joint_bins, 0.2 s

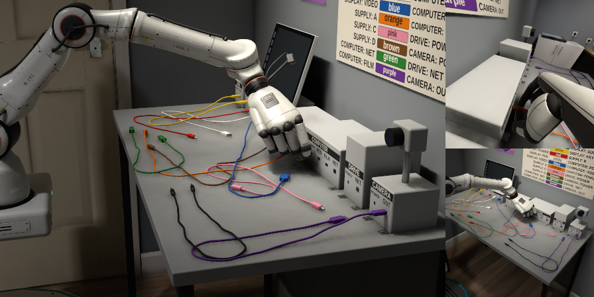R joints 11 35 73 -61 60 95, 804 -260 829, 41 -2 -91, -3 -100 1, 0, tips 24 53 154, 26 80 156, 9 65 89, -15 61 79, -31 60 72. Torso joints 290. Base. Camera 264 -1632 1327, 23 92 -31, 97 -24 -1

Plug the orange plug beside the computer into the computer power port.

127 131 124 128 129 127 1 128 128 128 128 128 128 128 128 128 128 128 128 128 128 128 128 128 128 128
